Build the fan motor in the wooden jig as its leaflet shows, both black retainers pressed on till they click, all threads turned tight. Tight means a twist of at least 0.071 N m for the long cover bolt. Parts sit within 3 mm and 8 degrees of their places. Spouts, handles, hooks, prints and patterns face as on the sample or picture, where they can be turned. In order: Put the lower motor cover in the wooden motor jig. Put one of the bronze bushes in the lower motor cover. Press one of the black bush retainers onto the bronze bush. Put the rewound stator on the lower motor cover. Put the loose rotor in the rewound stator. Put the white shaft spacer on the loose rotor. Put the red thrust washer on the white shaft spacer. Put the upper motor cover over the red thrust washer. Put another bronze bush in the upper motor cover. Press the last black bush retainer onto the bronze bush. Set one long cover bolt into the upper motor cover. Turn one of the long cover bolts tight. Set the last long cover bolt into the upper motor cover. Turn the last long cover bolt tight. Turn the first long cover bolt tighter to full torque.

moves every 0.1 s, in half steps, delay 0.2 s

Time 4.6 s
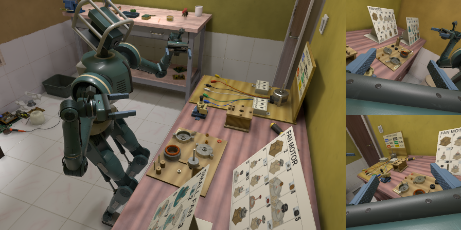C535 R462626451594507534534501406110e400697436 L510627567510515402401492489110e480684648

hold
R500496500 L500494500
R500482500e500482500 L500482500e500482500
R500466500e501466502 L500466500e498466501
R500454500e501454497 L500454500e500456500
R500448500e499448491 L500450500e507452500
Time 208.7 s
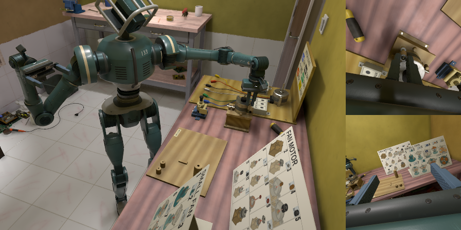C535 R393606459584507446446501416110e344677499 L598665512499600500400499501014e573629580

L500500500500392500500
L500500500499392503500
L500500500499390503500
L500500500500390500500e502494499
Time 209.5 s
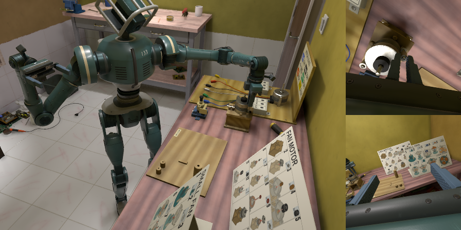C535 R393606459584507446446501416110e344677498 L597665512500600499508499400014e573629581

L500500500501390502500
L500500500500390500500
L500500500500390500500
L500500500501400502500
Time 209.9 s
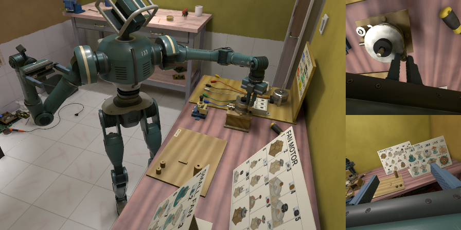C535 R393606459584507446446501416110e344677498 L598665512500600500585500448014e573630580

L500500500501438502500
L500500500500478500500
hold
hold
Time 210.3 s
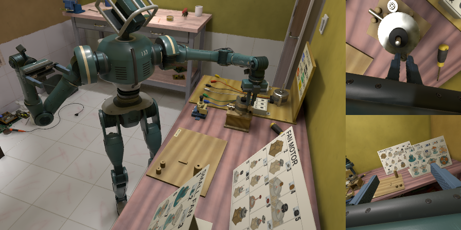C535 R393606459584507446446501416110e344677498 L598665512500600500600500503014e573630580

L500500500500546500486
L500500500500592500500
L500500500499608498500
L500500500499608498500
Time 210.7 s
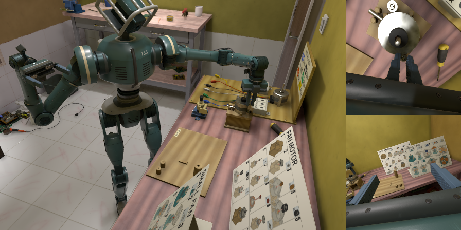C535 R393606459584507446446501416110e344677498 L597665512500600500600500491011e573630580

L500500500499608498500
L500500500499608498500
L500500500499608498500e500492504
L498500501499608498500
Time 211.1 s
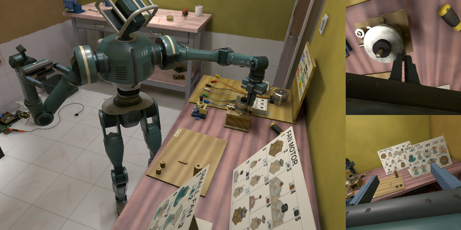C535 R393606459584507446446501416110e344677498 L598665512500600500561500421007e573630580

L499500503499608498500
L499500503499608498500
L499500503500608500500
L499500503502610499500
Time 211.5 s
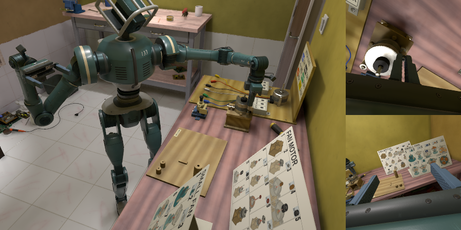C535 R393606459584507446446502416110e344677498 L598665512500600499475499403007e573629581

L501502502499610498500
L501500502499612498500
L501500502499612498500
L501500502499610498500
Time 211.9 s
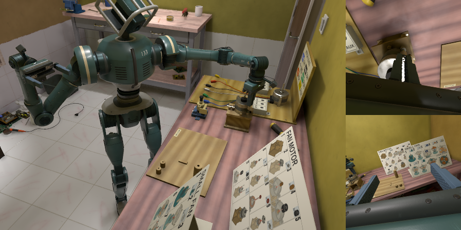C535 R393606459584507446446502416110e344677498 L597665512500600500417500444007e573629581

L500500500500610500500
L500500500502610499500
L499500498499610498500
L499500498499612498500
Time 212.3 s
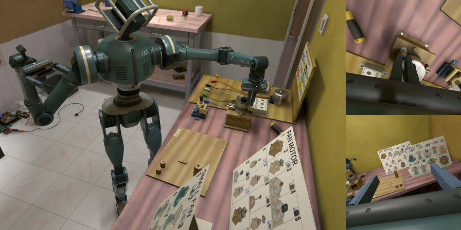C535 R393606459584507447446501416110e344677498 L598665512500600500403500523007e573629581

L498500501500610500500e501490502
L498500501500610500500
L498500501500610500500
L499500503502602499500
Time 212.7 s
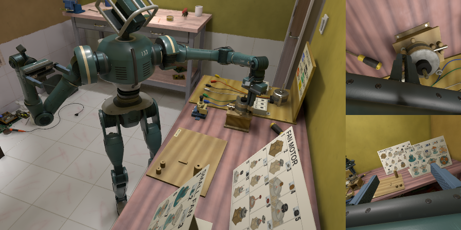C535 R393606459584507446446501416110e344677498 L598665512500600500460500592007e573628581

L499500503502564499500
hold
L499500503500504500500
hold
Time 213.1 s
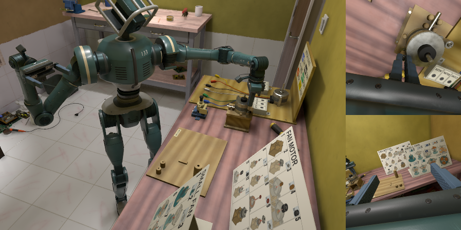C535 R393606459584507446446502416110e344677498 L598665512500600500518500598007e573628581

hold
L499500503500534500500
L499500503500568500500
L499500503502582499500
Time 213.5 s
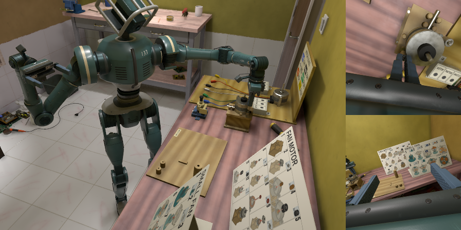C535 R393606459584507446446501416110e344677498 L598665512500600500519500598007e573628581

L501500502502580499500
L501500502500548500500
hold
L501500502
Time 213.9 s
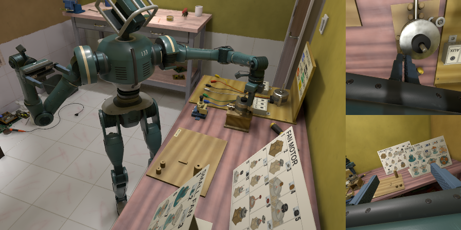C535 R393606459584507446446501416110e344677498 L597665512500600501568499574006e573628581

hold
L501500502
L502500503
hold
L502500503
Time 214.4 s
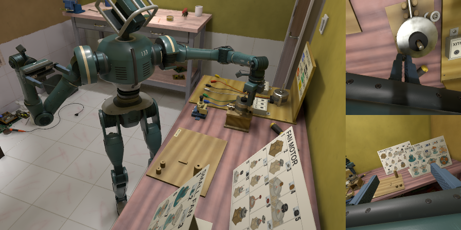C535 R393606459584507446446502416110e344677498 L598665512500600500572500569007e573628581

hold
hold
hold
L500500500500502500523
hold
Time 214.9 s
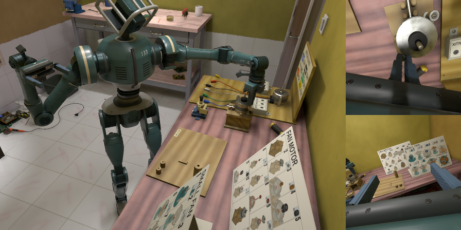C535 R393606459584507446446501416110e344677498 L598665513500600500572500569007e573628581

hold
L500500500
hold
hold
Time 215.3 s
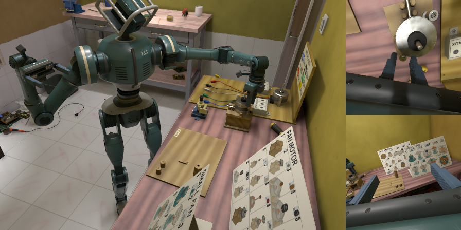C535 R393606459584507447446501416110e344677498 L598665513500600500573500569030e573628581

L500492500
L500478500
L498454501
L495430503
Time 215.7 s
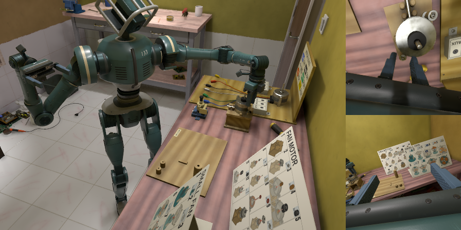C535 R393606459584507446446501416110e344677498 L598664513500600500573500569030e573628581

L483420511
Re502500499 L466424521e499470510
L459436526e496460524
L459456526e495462529
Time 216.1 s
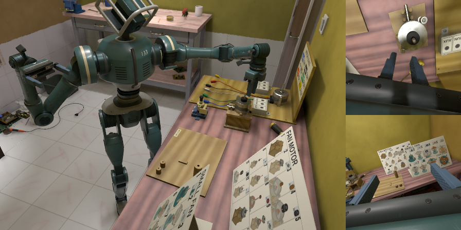C535 R393606459584507446446501416110e344677498 L594647515500600500573500569030e573623580

L466474521e496476524
L483490511e499492513
Le499496503
L500502500
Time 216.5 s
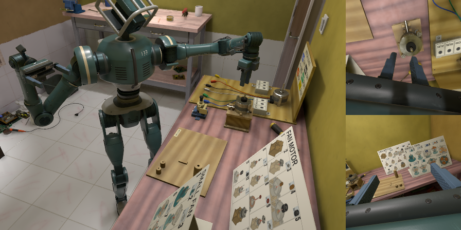C535 R393606459584507447446501416110e344677498 L587640519500600500573500569030e573617585

hold
hold
hold
L502500499502500499500
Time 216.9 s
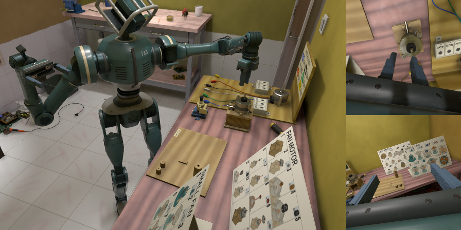C535 R393606459584507446446501416110e344677498 L587640519500600500573500569030e573617586

hold
L500500500
hold
hold
hold
